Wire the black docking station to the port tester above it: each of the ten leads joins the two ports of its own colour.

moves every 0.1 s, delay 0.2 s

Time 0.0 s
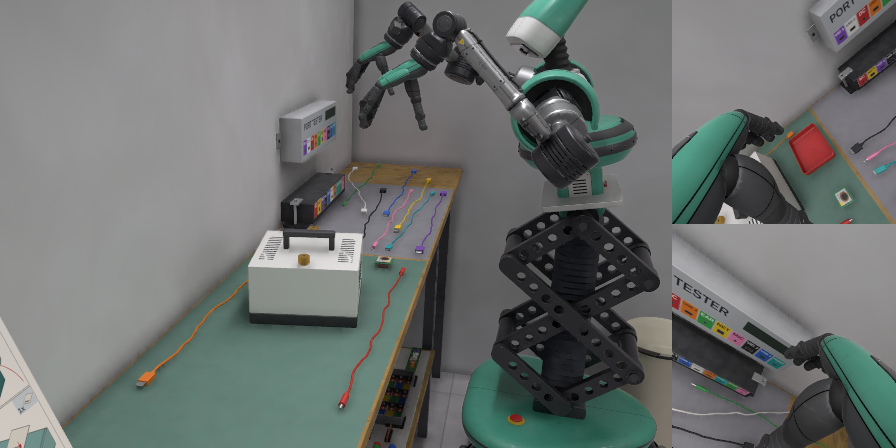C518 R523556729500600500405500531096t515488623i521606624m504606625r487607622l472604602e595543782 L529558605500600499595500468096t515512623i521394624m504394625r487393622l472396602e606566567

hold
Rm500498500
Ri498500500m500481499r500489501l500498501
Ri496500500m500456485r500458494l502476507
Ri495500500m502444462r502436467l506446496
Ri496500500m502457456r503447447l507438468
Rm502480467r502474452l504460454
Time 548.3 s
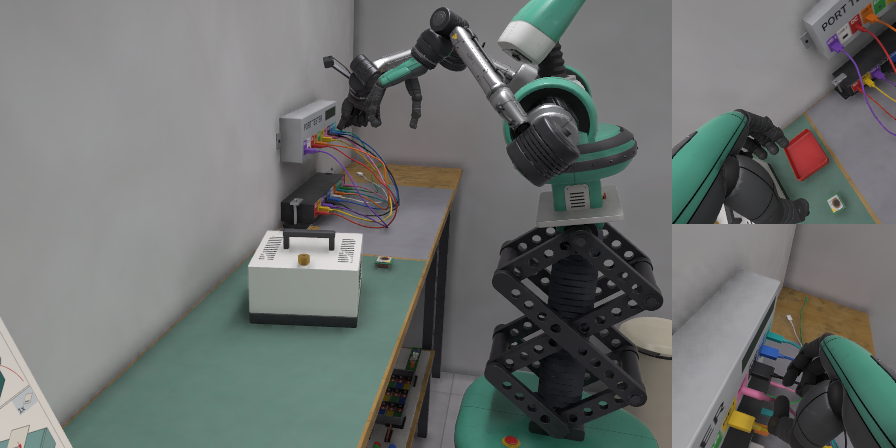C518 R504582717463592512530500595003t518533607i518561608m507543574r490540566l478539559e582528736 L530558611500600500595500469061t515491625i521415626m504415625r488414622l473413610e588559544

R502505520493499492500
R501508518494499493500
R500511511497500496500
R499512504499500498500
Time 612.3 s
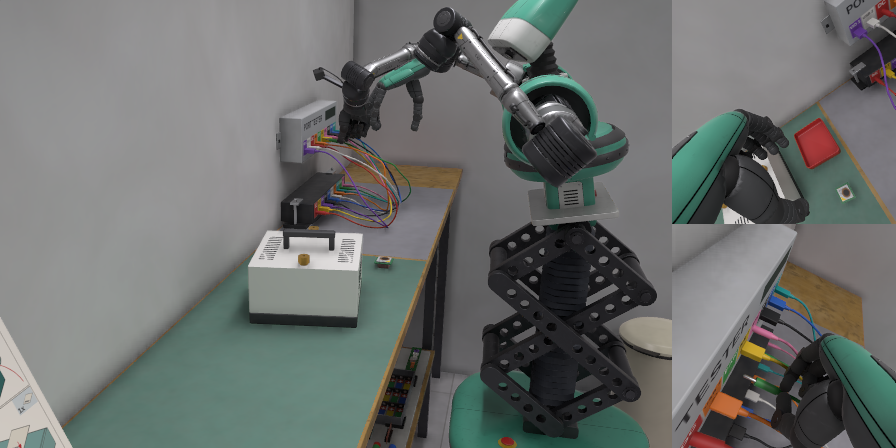C518 R504589700474597503529505595000t517538607i519553608m506544566r490542559l478540554e570528730 L530558603500600500597500477061t515491625i521415626m504415625r488414622l473413610e594559541

Rr500501498l500501499
R497500501499500498500m500500499l500501499
R494501503499501495500
R493502503499501493500
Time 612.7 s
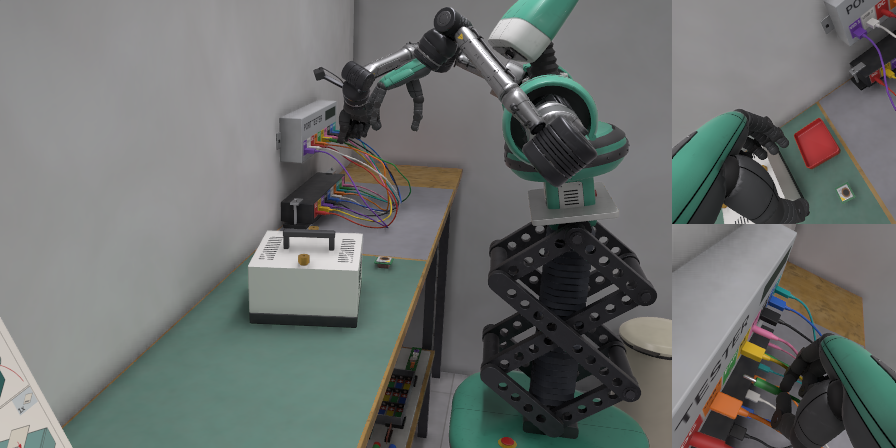C518 R504588700474597503529505596000t517538607i519553608m506544565r490542558l478541553e569529730 L530558603500600500597500477061t515491625i521415626m504415625r488414622l473413610e594559541

R494502503499501494500
hold
R499500501500500499500
hold
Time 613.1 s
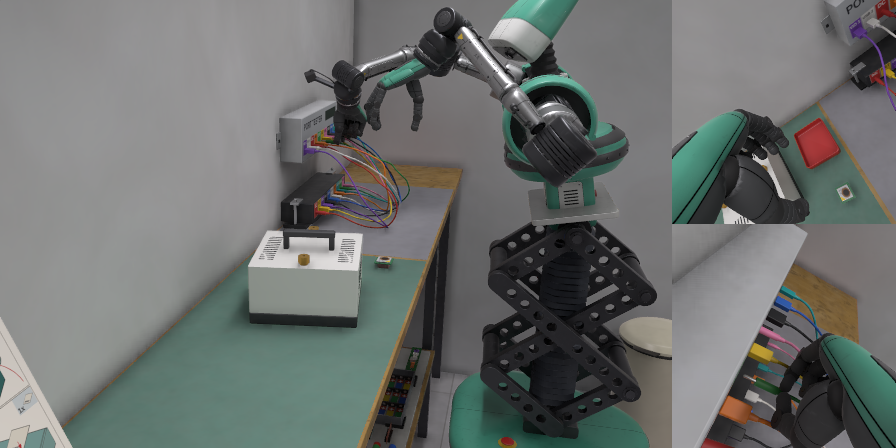C518 R501589701483598501531504595000t517538607i519553608m506544565r490542558l478541553e568531727 L530558603500600500597500477061t515491625i521415626m504415625r488414622l473413610e594559541

hold
hold
R499500501
R498500501
R498500501
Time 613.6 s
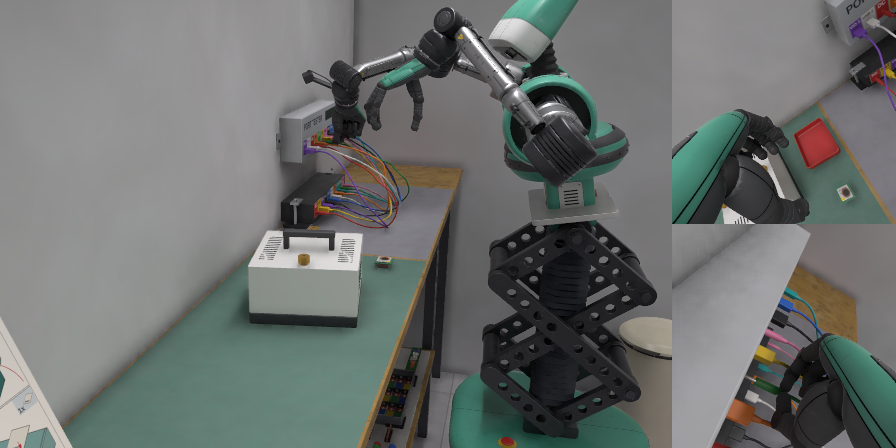C518 R501589701483599501531504595000t517538607i519553608m506544565r490542558l478541553e568532727 L530558603500600500597500477061t515491625i521415626m504415625r488414622l473413610e594559541

R497499501
R496499501
hold
hold
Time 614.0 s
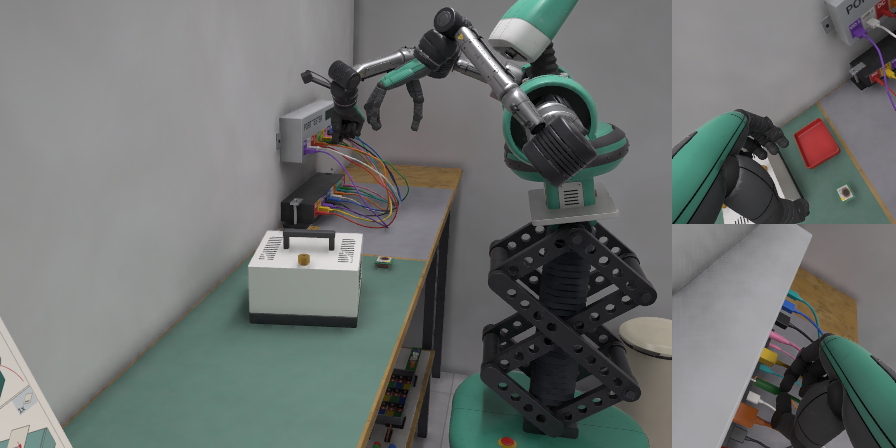C518 R500589702483599501531504595000t517538607i519553608m506544565r490542558l478541553e568532726 L530558603500600500597500477061t515491625i521415626m504415625r488414622l473413610e594559541

Rt501506497i501495497
hold
Ri501494496
R498499500500500502500t502507496
R497499500500499504500t502508496i502493496
R496499501501499505500t502509495i502492495
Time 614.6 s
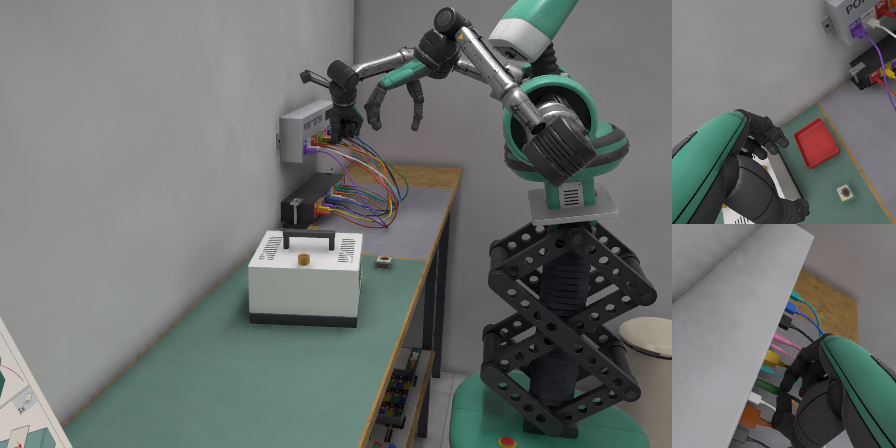C518 R500589702483598501531504595000t516538607i519553608m506544565r490542558l478541553e568532726 L530558603500600500597500477061t515491625i521415626m504415625r488414622l473413610e594559541

R495499502501500504500m500500499l500500499
R493498502501500504500
R493499502500500503500t501510495i499491494m500501498r500501499
hold
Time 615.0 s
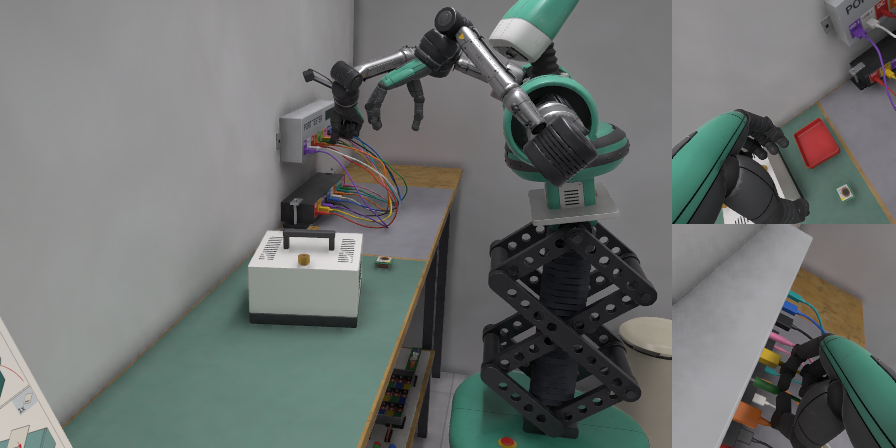C518 R499589702477597502530505595000t517538607i522553609m506544564r490542558l478541552e568531727 L530558603500600500597500477061t515491625i521415626m504415625r488414622l473413610e594559541

R494499502500500502500
hold
hold
R491499502
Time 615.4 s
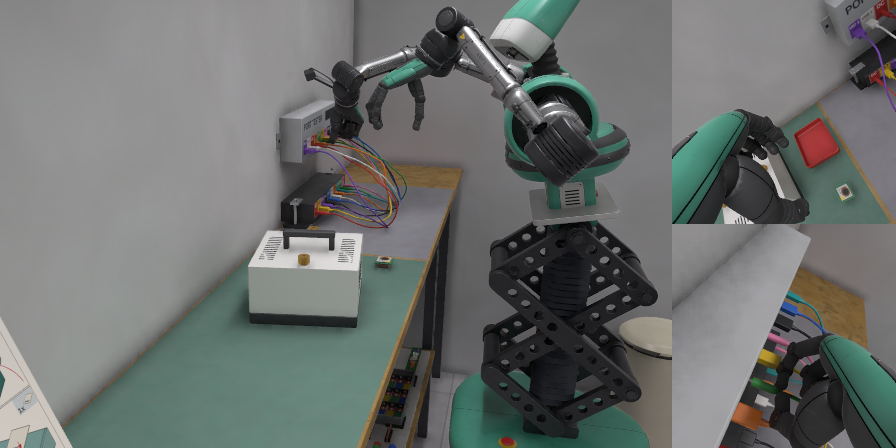C518 R499589702475597503530505595000t518538607i524553609m506545563r490543557l478541552e568531727 L530558603500600500597500477061t515491625i521415626m504415625r488414622l473413610e594559541

R490499502
R489499503
R487499503
hold
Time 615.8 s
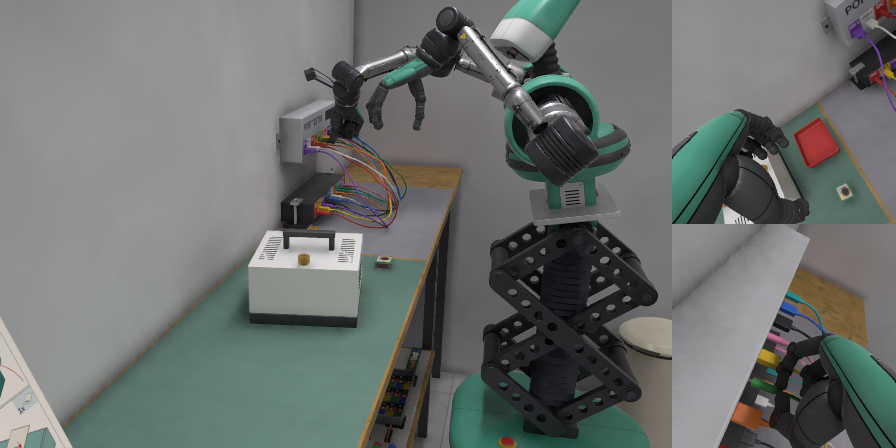C518 R499589702475597503531505595000t518537607i524553609m506545563r490543557l478541552e568531727 L531558603500600500597500477061t515491625i521415626m504415625r488414622l473413610e594559541

hold
hold
R492500502
R495500502
R498499501
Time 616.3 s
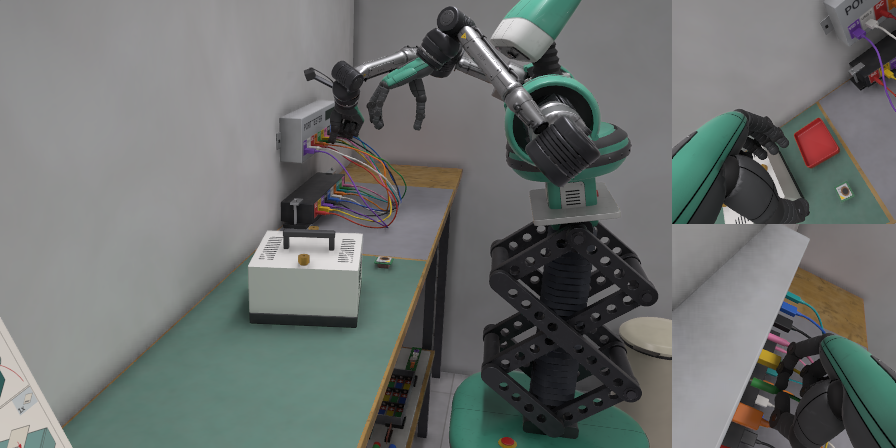C518 R499589702475597503531505595000t518538607i524553609m506545563r490543557l478541552e568531727 L531558603500600500597500477061t515491625i521415626m504415625r488414622l473413610e594559541

R500499500
hold
hold
hold
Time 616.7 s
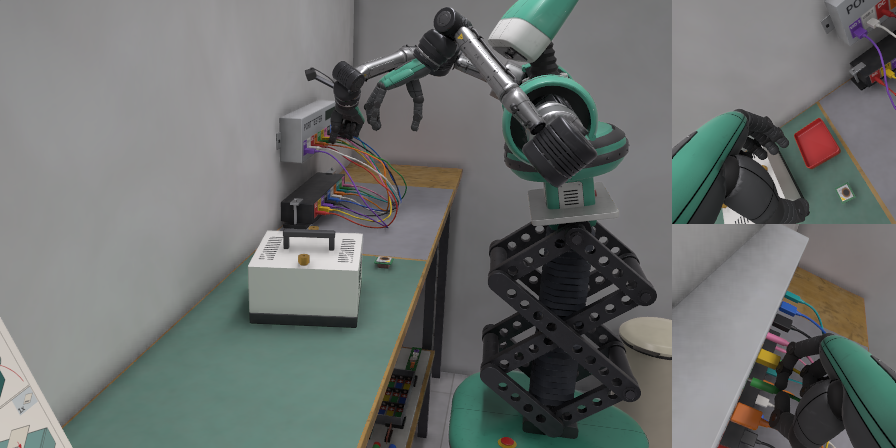C518 R499589702475597503531505595000t519538607i524553610m506545563r490543557l478541552e568531728 L530558603500600500597500477061t515491625i521415626m504415625r488414622l473413610e594559541

R499499500t500509495m500499501
Rt499504497i495498496m500499505r500499502l501500501
Rt499498499i494505498m500500506r500498506l501498506
R500499500t499495500i494507498m500498508r500498508l501497506
Rt500494500i497508499m500499508l501498506
Rt500496500i498507500m500500502r500499503
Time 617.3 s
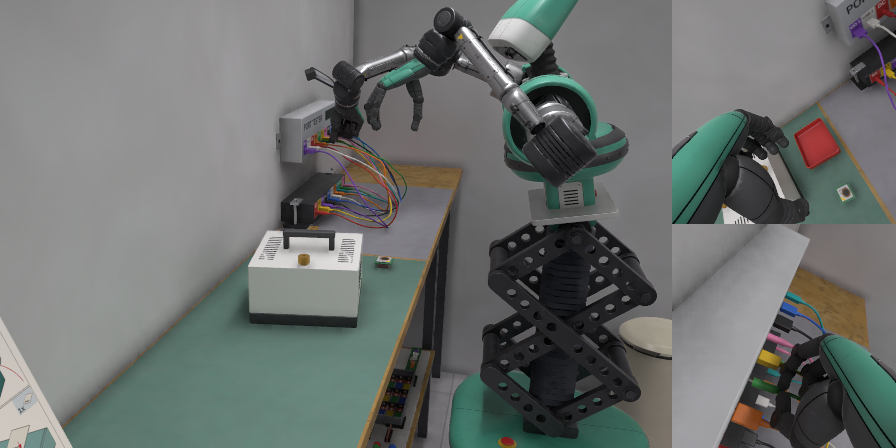C518 R499589702475597503530505595000t517537606i519555608m506545568r490541560l479540555e568531728 L530558603500600500597500477061t515491625i521415626m504415625r488414622l473413610e594559541

Rt500499500i498506501m500500502r500500502
Rm500500501r500499501l500500501
Rr500500501
hold
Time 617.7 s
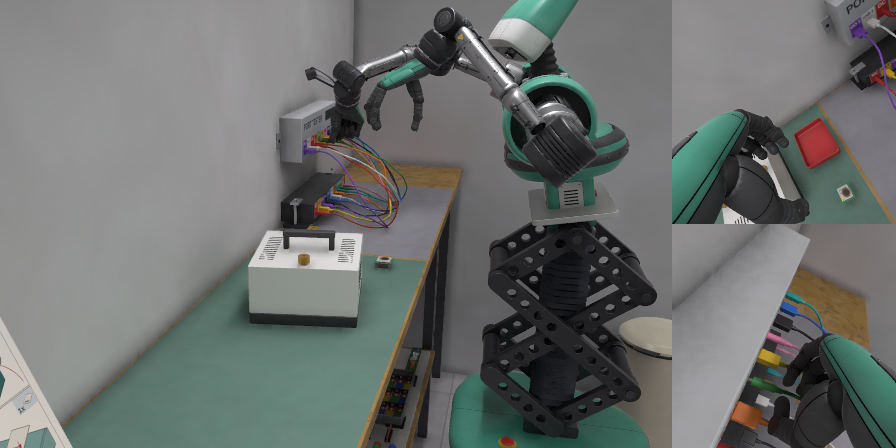C518 R499589702474597503530505595004t517533606i518562607m507543574r490540566l479539559e568530728 L530558603500600500597500477061t515491625i521415626m504415625r488414622l473413610e594559541

hold
Ri499502501
hold
Ri499502502
Ri499501502
R501497501
R501493500
R502487500501500502500i499501500
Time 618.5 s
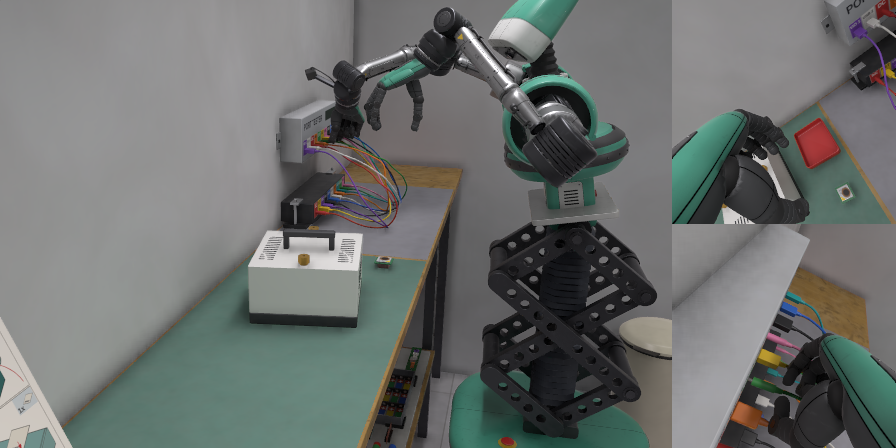C518 R499588702474597503530505595004t517533606i518562609m507543574r490540566l479539560e569530728 L530558603500600500597500477061t515491625i521415626m504415625r488414622l473413610e594559541

R503483500502499505500i500499499
R503482500503499507500
R503486500503499507500i500498499
R502492500502499505500
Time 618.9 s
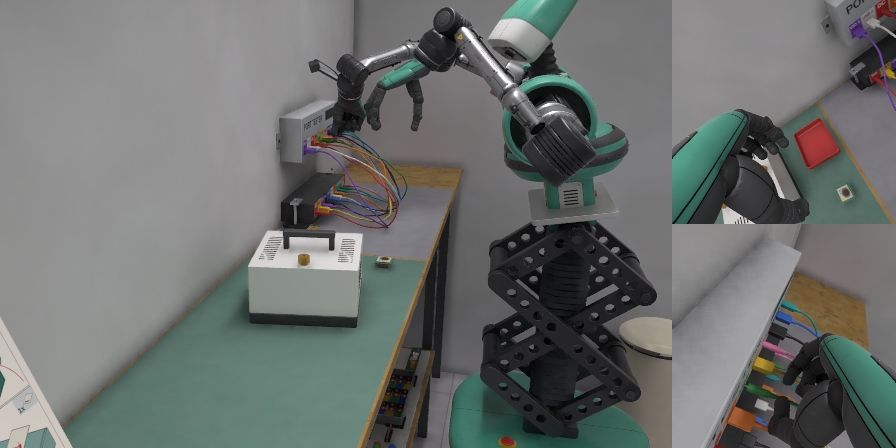C518 R500582702469595505529504596004t517533606i518562608m507543574r490540566l479539560e570526729 L530558603500600500597500477061t515491625i521415626m504415625r488414622l473413610e594559541

R500497500
hold
hold
hold
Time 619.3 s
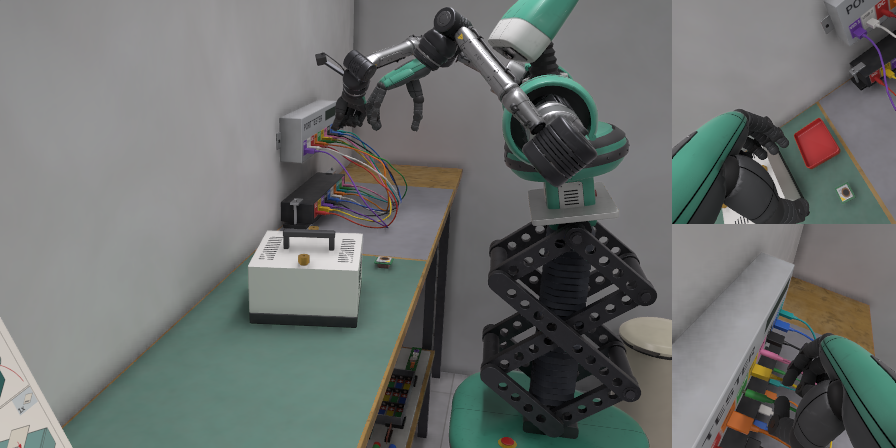C518 R500580702464593507528504596004t517533606i518561608m507543574r490540566l479539560e571525730 L530558603500600500597500477061t515491625i521415626m504415625r488414622l473413610e594559541

Rt500499501i499501502
Rt501493509i498510511
Rt501480517i497527517
Rt499465516i497536513
Rt498465509i499531505
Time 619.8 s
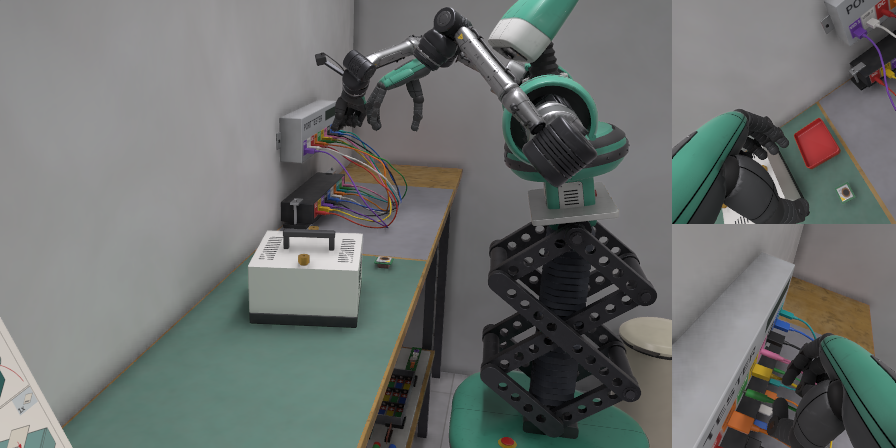C518 R500580702465593507528504596016t518526615i516572620m507543574r490540566l479539560e571525730 L530558603500600500597500477061t515491625i521415626m504415625r488414622l473413610e594559541

Rt499475501
Rt498487498i501509498
hold
hold
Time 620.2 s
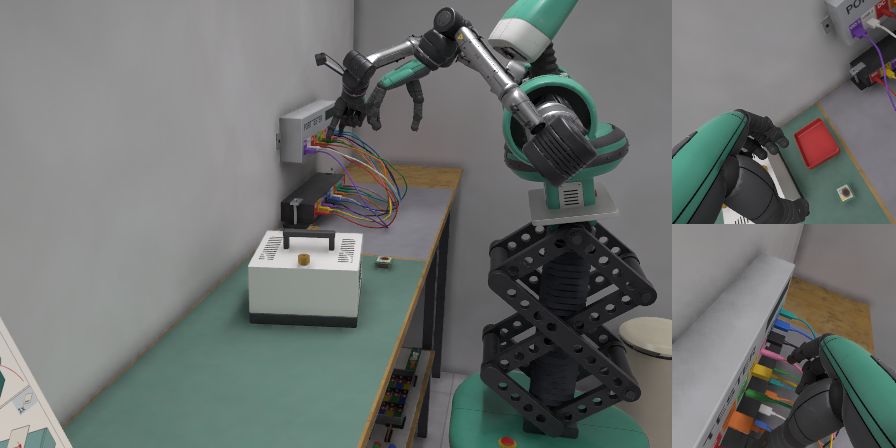C518 R500580702465593507528504596067t516491624i515603624m507543574r490540566l479539560e571525730 L530558603500600500597500477061t515491625i521415626m504415625r488414622l473413610e594559541

Ri500501500
Rt500499500
hold
Rt500507501i500492502
